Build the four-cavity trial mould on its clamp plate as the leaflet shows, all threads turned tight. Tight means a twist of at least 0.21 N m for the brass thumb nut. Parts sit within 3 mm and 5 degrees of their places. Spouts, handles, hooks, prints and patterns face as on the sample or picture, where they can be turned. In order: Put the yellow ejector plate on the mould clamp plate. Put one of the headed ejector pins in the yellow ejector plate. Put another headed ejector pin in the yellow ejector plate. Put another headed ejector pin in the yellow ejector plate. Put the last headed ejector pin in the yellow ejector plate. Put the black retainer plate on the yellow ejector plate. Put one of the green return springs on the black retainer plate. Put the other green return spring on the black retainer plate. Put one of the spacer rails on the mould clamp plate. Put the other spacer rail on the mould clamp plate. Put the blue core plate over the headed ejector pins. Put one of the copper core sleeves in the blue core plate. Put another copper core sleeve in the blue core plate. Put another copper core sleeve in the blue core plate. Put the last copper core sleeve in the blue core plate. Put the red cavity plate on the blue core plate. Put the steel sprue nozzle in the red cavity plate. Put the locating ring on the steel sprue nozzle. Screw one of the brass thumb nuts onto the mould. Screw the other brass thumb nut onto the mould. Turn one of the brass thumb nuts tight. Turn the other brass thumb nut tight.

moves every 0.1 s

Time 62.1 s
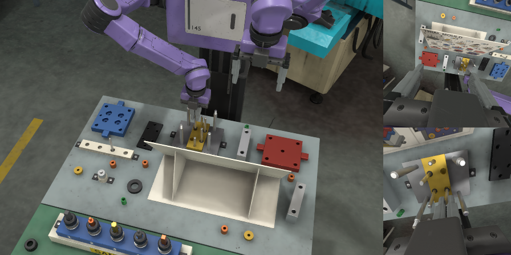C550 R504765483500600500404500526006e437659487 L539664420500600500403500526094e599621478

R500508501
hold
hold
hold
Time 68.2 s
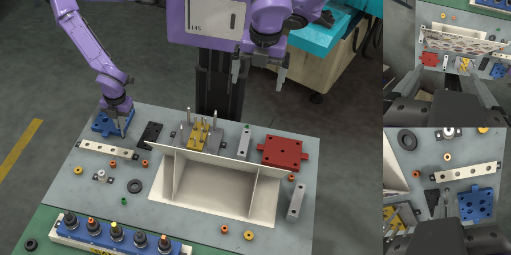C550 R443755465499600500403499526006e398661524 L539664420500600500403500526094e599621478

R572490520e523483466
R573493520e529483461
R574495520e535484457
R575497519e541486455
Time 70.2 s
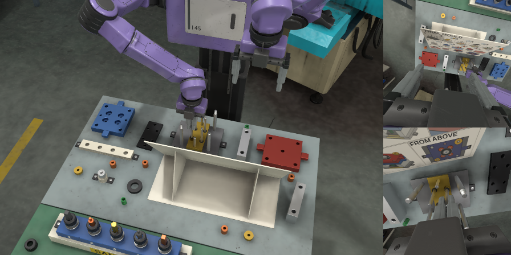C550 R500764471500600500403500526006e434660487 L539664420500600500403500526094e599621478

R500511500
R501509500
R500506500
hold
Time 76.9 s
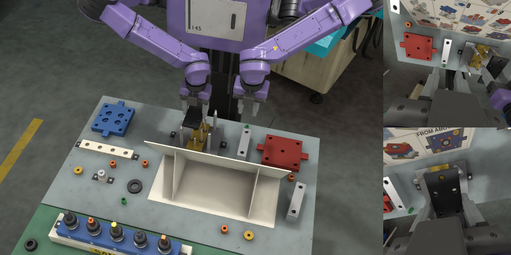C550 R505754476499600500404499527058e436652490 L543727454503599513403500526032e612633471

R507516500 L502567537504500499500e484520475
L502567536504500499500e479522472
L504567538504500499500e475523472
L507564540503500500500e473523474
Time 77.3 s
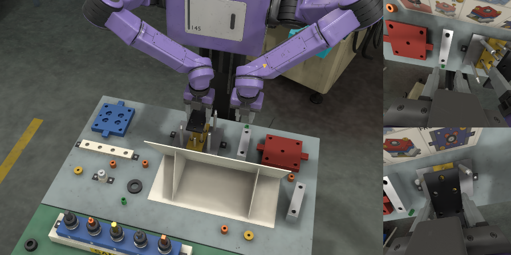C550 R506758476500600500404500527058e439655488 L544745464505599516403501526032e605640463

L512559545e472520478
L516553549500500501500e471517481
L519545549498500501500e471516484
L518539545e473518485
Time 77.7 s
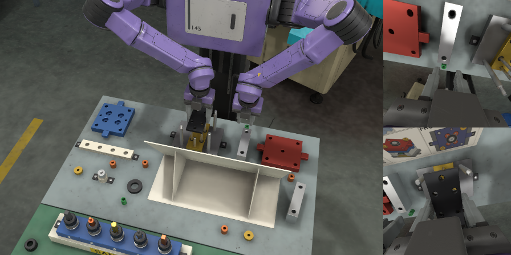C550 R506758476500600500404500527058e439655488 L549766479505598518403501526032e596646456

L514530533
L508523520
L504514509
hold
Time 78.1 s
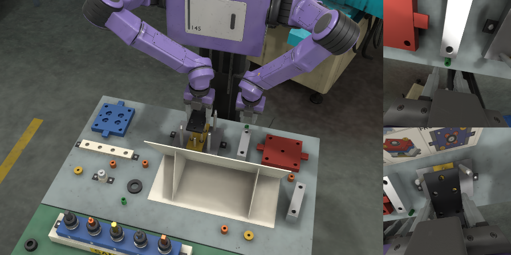C550 R506758476500600500404500527058e439655488 L552774488505598517403500526032e590651453

hold
hold
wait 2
L500500500
R500500500500499500500 L500503500
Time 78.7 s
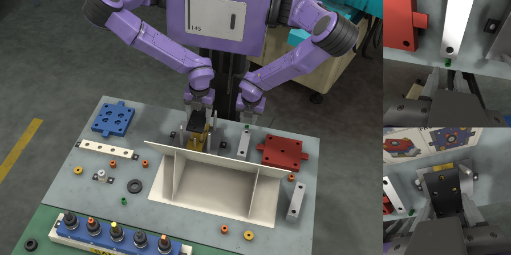C550 R506758476500600500404500527058e439655488 L552775488505599517403500526032e590652453

R500502500 L500508500
R499506500501498500500 L500516500
R499511500 L500524500499501501500
R500514500 L500527500
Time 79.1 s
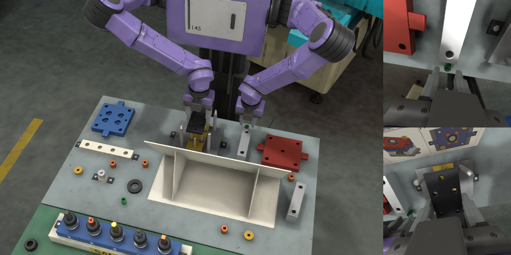C550 R506760476500600500403500525058e439656487 L552780488504599516403500526032e589656451

R500514500500500500500 L500524500
R500512500 L500517500500500500500
R500510501 L500509500
R500511501e502510496 L500504500500500500468
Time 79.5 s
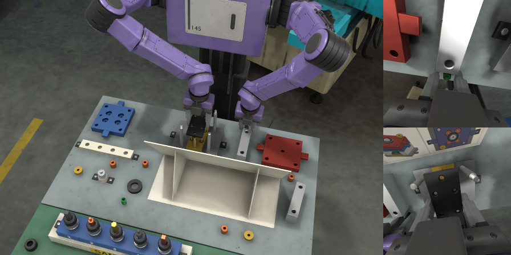C550 R506764476500600500403500525058e440658486 L552786488504599516404500526032e587662449

R500514501
R500515500
R500514500
R500512500
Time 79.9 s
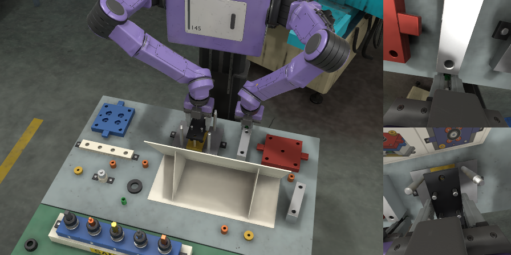C550 R506769476500600500403500525058e441661485 L552786488504599516404500527015e587662449

R500510500
R500512500
R500515500
R500518500e503514496
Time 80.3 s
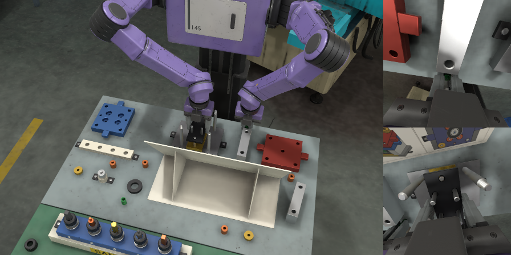C550 R506773476500600500403500525058e442664484 L552786488504599516404500526015e587662449

R500520500e503516496
R500520500
R500518500
R500513500
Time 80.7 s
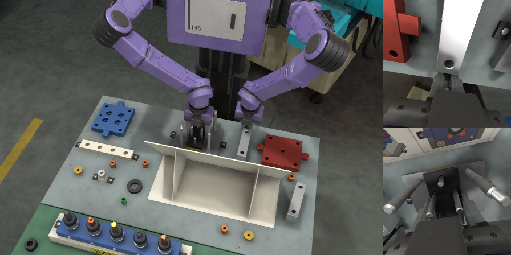C550 R506779476500600500403500525058e443669482 L552786488504599516404500527015e587662449

R500508500
hold
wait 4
L500502500
L500504500
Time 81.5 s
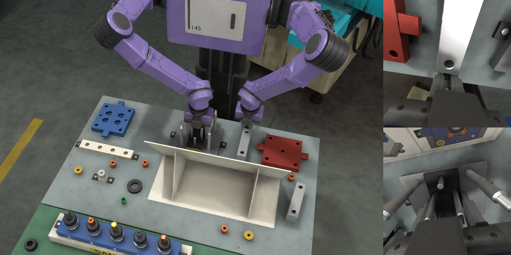C550 R506781476500600501403500525058e444670482 L552786488504599516404500527015e587662449

L500505500
hold
hold
hold
R500501500500500500510
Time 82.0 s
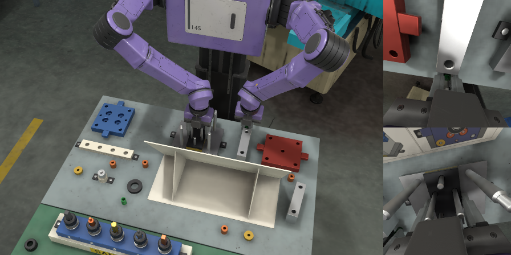C550 R506781476500600501403500525058e444670482 L552786488504599516404500526015e587662449

R500501500500500500508
hold
hold
R500497499
R500492499
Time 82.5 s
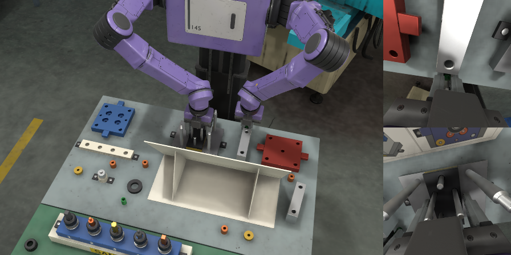C550 R506781476500600501403500525066e444670482 L552786488504599516404500526015e587662449

R500485499
R499476500e492483505
R498468500e490478507 L500503500
R497462500e487475509 L500498500
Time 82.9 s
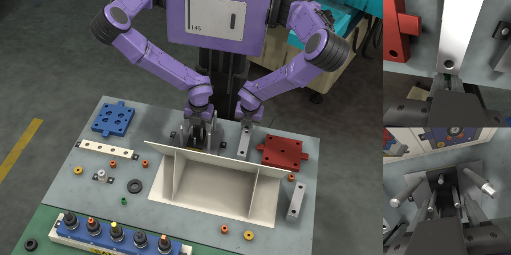C550 R506775476500600500403500525066e442666483 L552786488504599516404500526015e587662449

R493458499e484472512 L498488501
R488456498e479471515 L495473501
R477456494e470471521 L485461503
R463458489e460476527 L471455506
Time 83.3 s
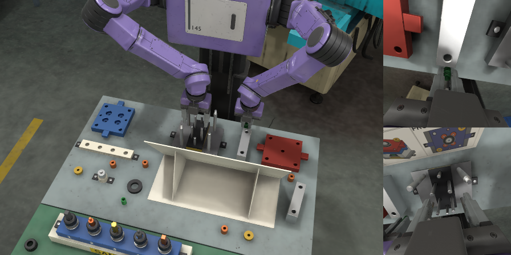C550 R503761475500600500403500525066e436657488 L551780488504599516404499526015e587656451

R449465483500500500466e452482532 L456456510
R440474477e449491535 L445460511e470476510
R434484473e452499535 L439464512e466484508
R433493469e457506532 L437467512e466490507
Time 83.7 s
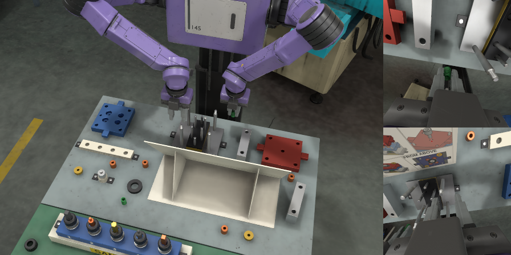C550 R486752469500600500403500525032e421652499 L536766491504599516404500526015e578647454

R435499465e464511528 L438469510e468494506
R437504462e471515521 L440473502e472499504
R440508458e479517514 L447483494e476506501
R443511454e487519506 L459499486e480514497
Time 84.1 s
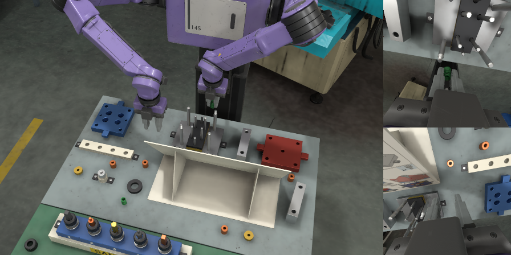C550 R466752458501600501403501525032e411657506 L517758493505599516404500527015e569646456

R448514449e495520497 L472512484
R456517443e504522487 L485518487
R465520439499501501500e514525477 L494517492
R475523435e523529469
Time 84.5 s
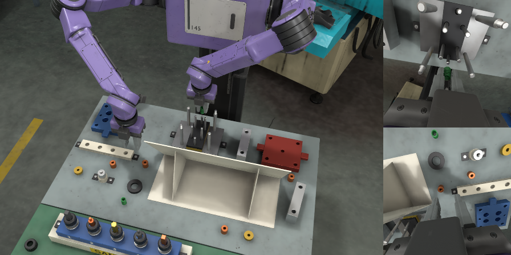C550 R450757441501600501403500526032e410663504 L510762489504599516404500527015e565651455

R483526433e532534464
R489529432e539540462
R494532436
R497535445
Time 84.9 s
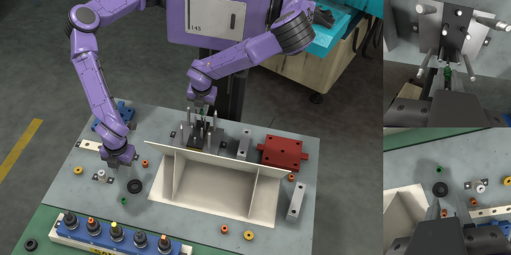C550 R445765420500600501403500526032e421675492 L510763489504599516404500527015e564652455

R500535460
R501530475
R502522488 L500500501
hold
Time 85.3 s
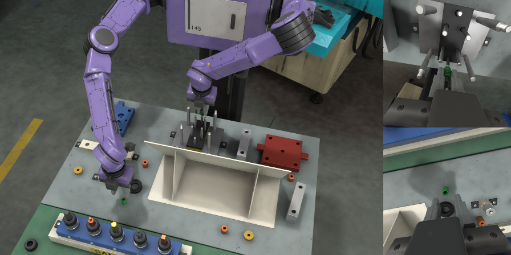C550 R444775410500600501403500526032e433686486 L510763488504599516404500527015e564652455

hold
hold
hold
R501500499
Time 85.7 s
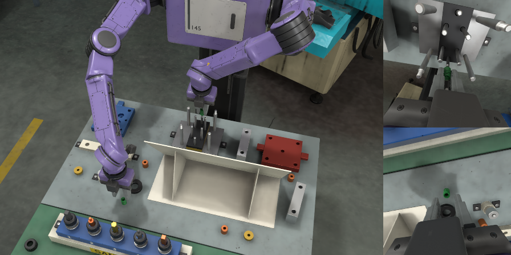C550 R444776410500600500403500526032e434687486 L510763489504599516404500527015e564652455

hold
R501502499 L500501500
R501506500 L500503500
R501513499 L500506500
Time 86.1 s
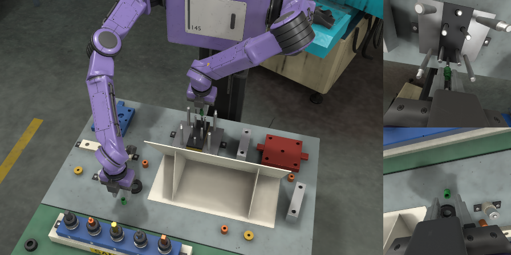C550 R444777410500600500403500526032e434688486 L510763489504599516404500526015e564652455

R501520499 L500509500
R500524499 L500510500
R501522500 L500511500
R500516500 L500511500
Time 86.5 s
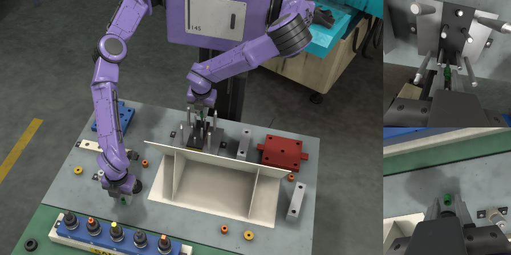C550 R445784409500600500403500526032e438693485 L510767489504599516404500527015e562653454

L500512500
R500504500500500500468 L500514500
L500517500e493513498
L500519500e493514498
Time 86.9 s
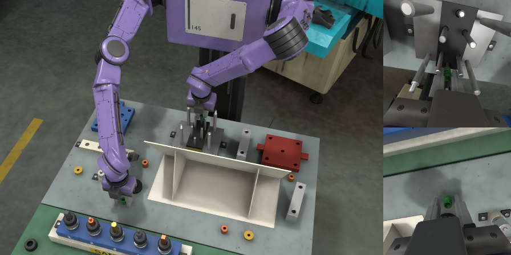C550 R445786409500600500403500526032e439695485 L510771489504599516404500527015e560656454

L500517500e494513498
L500513500e495509499
hold
hold
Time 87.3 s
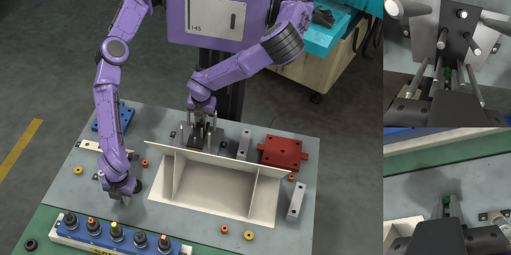C550 R445786409500600500403500526014e439695485 L510775489504599516404500527015e559660454

hold
L500501500
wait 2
L500501500500500500510
L500501500500500500509
hold
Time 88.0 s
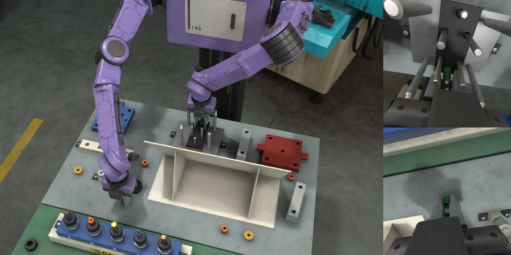C550 R445786409500600500403500526014e439695485 L510775489504599516404500527025e558660453

hold
L500497500
L500491500
L500484500500501500500
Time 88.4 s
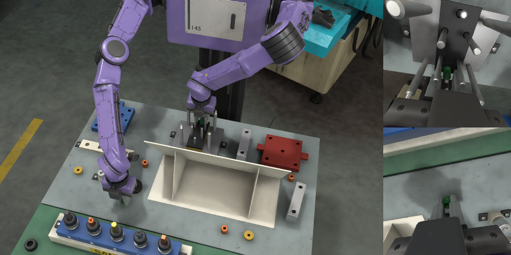C550 R445786409500600500403500526014e439695485 L510774488504599516404500527024e559659454

L500475500500502500500
L501470499500505500500e513483502
L501468497499509500500e515484501
L502471496499513500500
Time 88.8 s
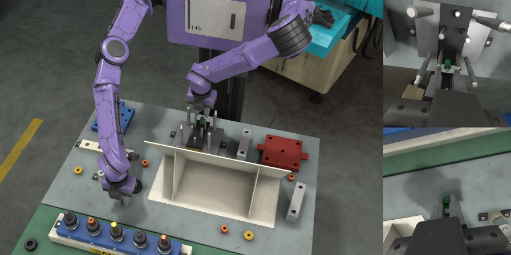C550 R445786409500600500403500526014e439695485 L510765488505599515405500532024e562654454

L502474493499517500500
L504477492499521500500
L505479491499523500500
L506482491499525500500e514497498
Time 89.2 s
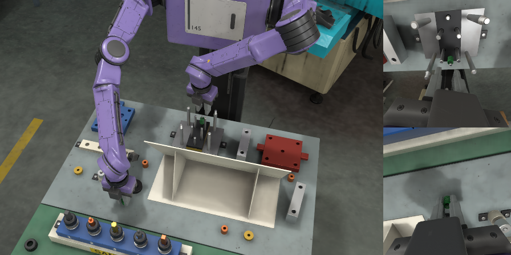C550 R445786409500600500403500526014e439695485 L511759486507599513413500549024e567651454

L507485490499526501500
L509488490499526501524
L510491490499526501500
L511493491499527501500
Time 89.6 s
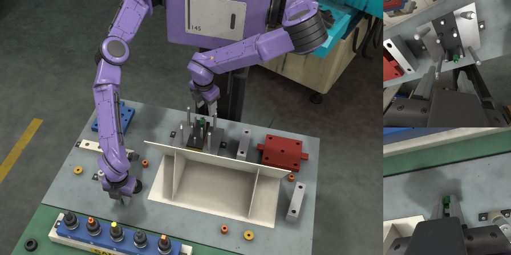C550 R445786409500600500403500526014e439695485 L514754482510599509433500574048e572650454

L511495491499527501500e514503497
L511496491499527501500e515505496
L512497491499526501500e516506496
R500497500 L513498491499526501500e516505497
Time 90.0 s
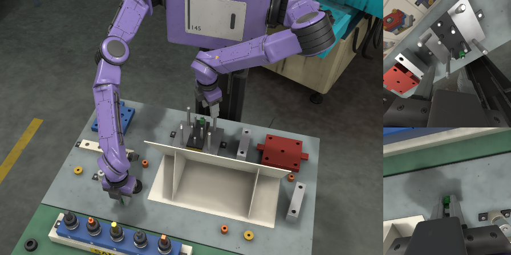C550 R445786409500600500403500526014e439695485 L517753479510599505457500590048e576651453

R500492501 L513499491499526501500e516505497
R500482503 L513500492499526501500e517506497
R500468508 L513500493499527501500
R501458519e461459512 L513501493500526501500
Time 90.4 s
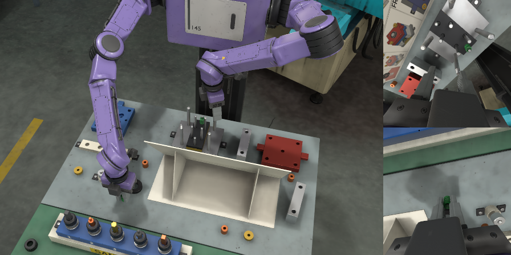C550 R445780410500600500403500526014e436690485 L521753477510599501485500599048e582653452

R501451534e450450521 L514502493500526501500
R504452549e447447530 L514503493500526501500
R508455560e450449535 L514503493500526501500
R515461565e458454537 L514503494500527501500
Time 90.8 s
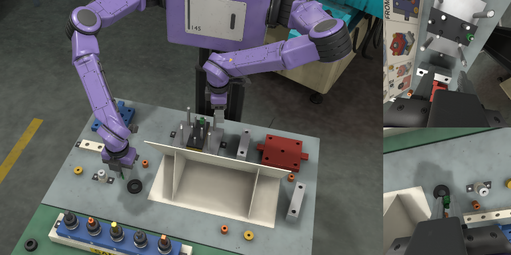C550 R446767422500600499403500526014e420674493 L525753475509600499510500600048e588655451

R523466566e468460533 L514503493500527501500
R533471563e480466526 L514504494500527501500
R544475557e492470516 L514504493500526501500
R553480550e503474505 L514505493500526501500
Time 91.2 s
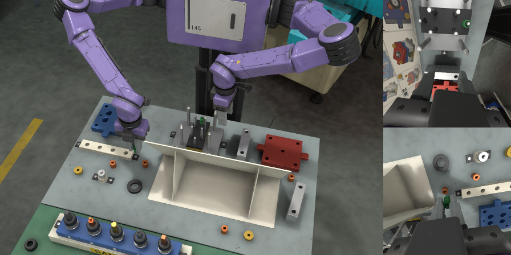C550 R457756443500600499403500526014e412663502 L530755472507600497542500591048e595658451

R561484542e515478494 L514505493500526501500
R567489535e525481485 L514505493501526502500
R571493530e533485478 L514505494501526502500
R573497526e540489474 L514506494501526501500
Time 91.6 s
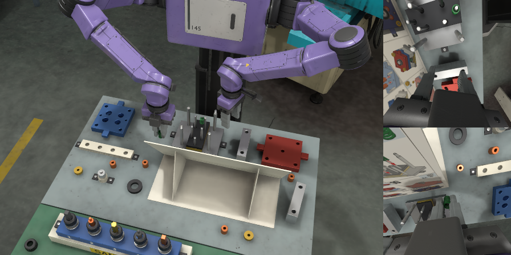C550 R477752454500600500403500526014e418656499 L534756470504600496566500576048e602662452

R573503524e545494471 L513506494501527501500
R568511523e547500472 L513506494501527501500
R558521521e544507474 L513506495501527501500
R544527517e536512479 L513507495501526501500
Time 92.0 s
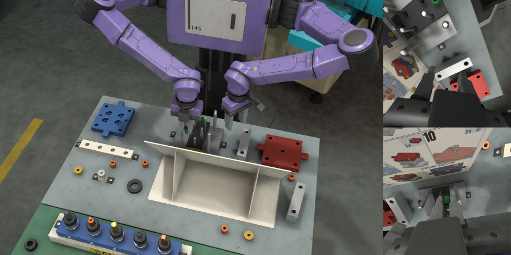C550 R498756461499600500403499526014e432655490 L538758468502600497585500553048e610665454

R527526511e524514485 L513508495501526500500
R513520506 L512508494501526500500
R504512502 L512509495501526500500
L512510495501527500500
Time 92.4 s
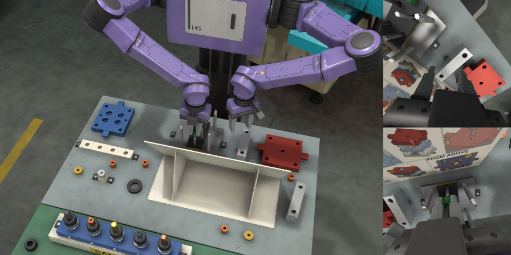C550 R503762463500600500403500526014e439659486 L542761466501600497596500527048e615668456

L512511496501527500500
L512512496501527500500
L511514496501526500500
L509516497501525500500e509512504
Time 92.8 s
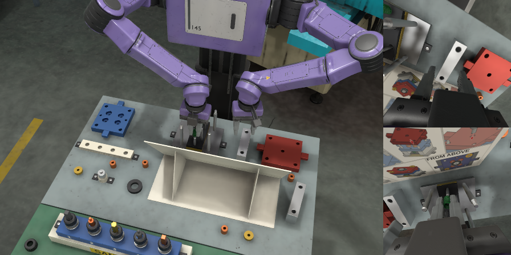C550 R503762463500600500403500526014e439659486 L546765465500600499600500499048e619670458

L507518497501523500500
L504518498501520500500
L503515499501515500500
L501511500501510500500
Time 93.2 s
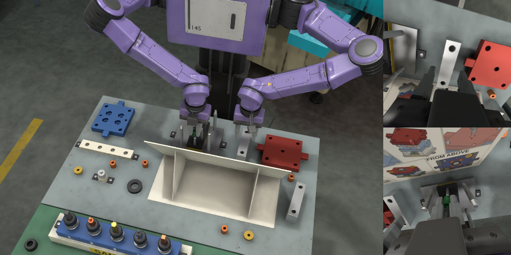C550 R503762463500600500403500526014e439659486 L547770465500600500597500477048e620674458

hold
hold
hold
hold
R500502501 L500505500
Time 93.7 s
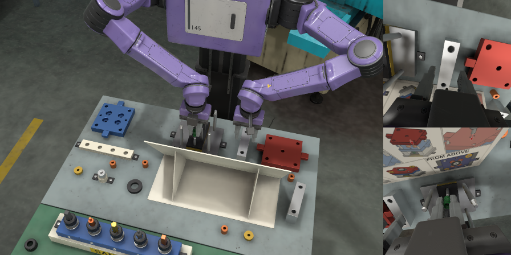C550 R503762463500600500403500526014e439659486 L547771464500600500597500475048e620675458

R500504501 L500511499
R500508501 L500520499
R500511500 L499525499
R500512500e503505497 L499524500e494515496
